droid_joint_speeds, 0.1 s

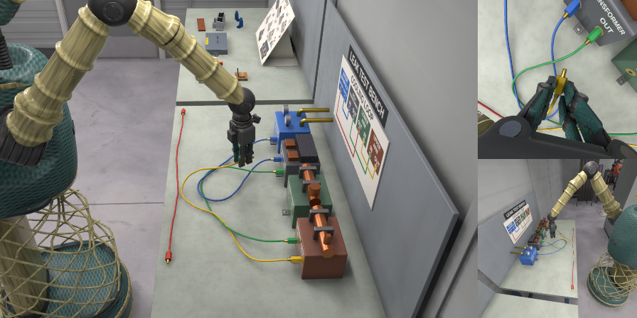R joints 146 8 -1 106 -7 -38 -13, 738 -281 973, 5 2 -100, 24 -97 -1, 17. Torso joints 591. Base. Camera 336 -1465 1938, 25 75 -61, 95 -30 1

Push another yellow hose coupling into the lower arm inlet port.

[-0.07, 0.12, -0.27, -0.10, 0.07, 0.00, 0.14, 1.00, 0.000, 0.000, 0.000, 0.00]
